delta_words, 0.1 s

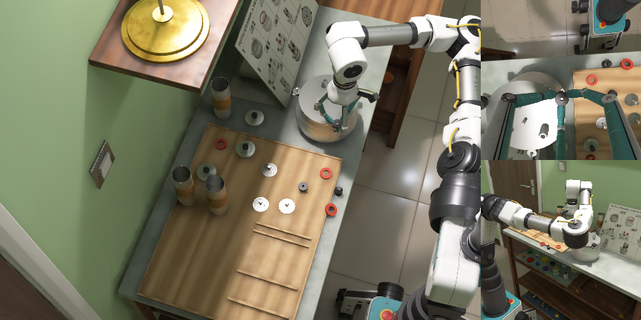R 201 1612 972, 0 100 0, -79 0 -61, 21, tips 0 -16 198, 15 9 199, -15 9 199. Base. Camera 1747, -4 88 47, 100 4 0

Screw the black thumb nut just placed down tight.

R up 1 tipaway 0 close 1t500499500i500500500m500500500 B500500500
